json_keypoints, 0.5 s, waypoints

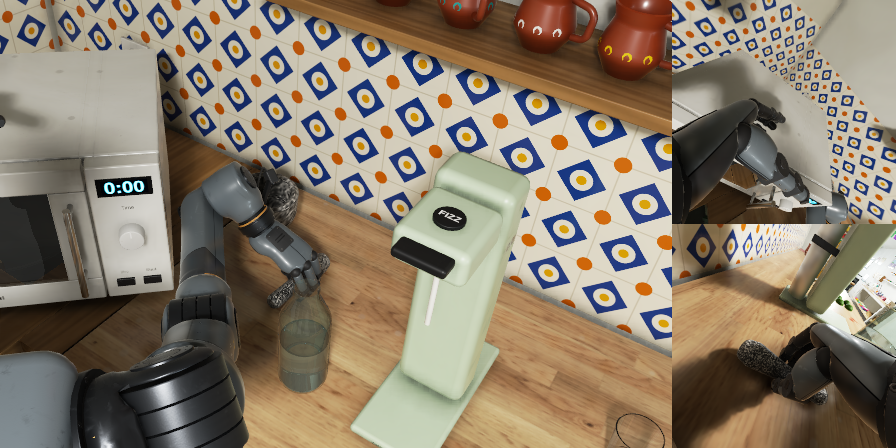R 609 -425 928, 9 -16 -98, -75 -66 4, 19, tips 17 28 123, 25 65 124, 6 63 124, -14 63 121. L 616 22 1305, 32 -86 -40, -86 -44 26, 96, tips 17 13 122, 29 -106 124, 6 -107 125, -18 -107 121. Camera -291 -247 1831, 74 -20 -64, -20 -98 6
{"right": {"points": [599.2, -405.8, 1045.6, 624.2, -412.0, 926.7, 594.6, -438.1, 928.4], "thumb": [17.1, 28.0, 123.3], "index": [25.2, 65.4, 124.4], "middle": [5.6, 62.6, 124.4], "ring": [-14.0, 62.7, 121.0]}, "left": {"points": [577.1, 124.8, 1352.8, 565.9, -4.0, 1320.3, 665.4, 47.3, 1289.8], "thumb": [16.8, 12.6, 122.0], "index": [29.1, -105.9, 123.5], "middle": [5.6, -106.9, 124.6], "ring": [-18.0, -107.0, 121.0]}}

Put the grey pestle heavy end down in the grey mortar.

{"right": {"points": [619.8, -417.9, 1077.2, 632.1, -426.6, 957.5, 617.0, -446.1, 959.9], "thumb": [20.1, 53.3, 114.5], "index": [24.2, 51.4, 119.4], "middle": [5.6, 55.5, 121.4], "ring": [-14.0, 58.7, 120.2]}, "left": {"points": [577.2, 124.8, 1352.8, 565.9, -4.0, 1320.3, 665.4, 47.3, 1289.8]}}
